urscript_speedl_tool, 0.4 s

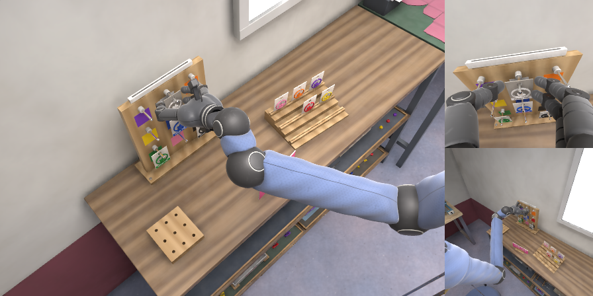R -164 773 663, -58 46 67, 80 17 57, 56, tips 0 -40 177, 15 40 178, -15 37 178. Base. Camera 1069, -4 83 55, 100 5 0

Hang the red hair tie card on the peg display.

speedl(in_tool([-0.006, 0.002, -0.016, 0.00, 0.00, 0.00]), a=5)
rq_move(156)
set_thumb([0.000, -0.004, 0.000])
set_index([0.000, -0.002, 0.000])
set_middle([0.000, 0.000, 0.000])
set_base([0.000, 0.000, 0.000])
